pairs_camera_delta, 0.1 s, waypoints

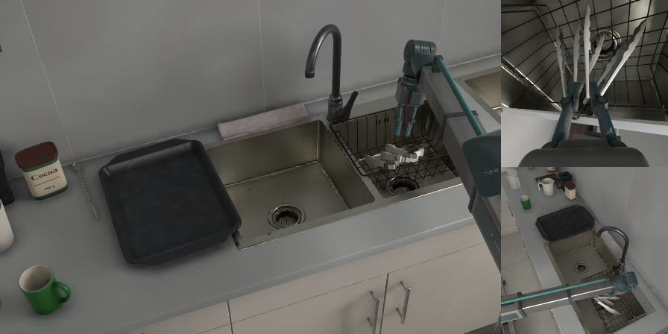R 442 -108 1847, -13 92 38, 99 8 13, 18. Camera 1398, -6 -74 -67

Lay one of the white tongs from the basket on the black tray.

position x=+0 y=+3 z=+2 rotation rx=+0.3 ry=-0.3 rz=-0.4
